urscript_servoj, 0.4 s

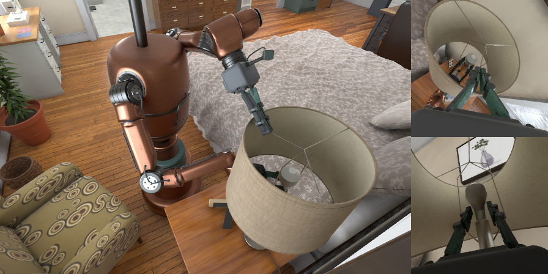R joints 24 33 -18 102 94 59 -90, 711 -417 480, 63 -44 64, -57 -82 0, 43. L joints 121 -9 -23 29 -138 80 51, 607 -385 674, 61 -39 -69, -24 -92 30, 3. Torso joints 430. Camera 581 -831 1079, -21 65 -73, 95 32 1
servoj([0.4274, 0.5675, -0.3164, 1.7744, 1.6387, 1.0265, -1.5637]) # right
rq_move(175) # right
servoj([2.1170, -0.1585, -0.4060, 0.5065, -2.4111, 1.4048, 0.8852]) # left
rq_move(249) # left
set_torso([0.430])

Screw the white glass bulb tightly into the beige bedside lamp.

servoj([0.6618, 0.3224, -0.3031, 1.4056, 1.3934, 1.4208, -1.8373]) # right
rq_move(205) # right
servoj([2.1156, -0.1599, -0.4063, 0.5062, -2.4115, 1.4052, 0.8881]) # left
rq_move(255) # left
set_torso([0.431])
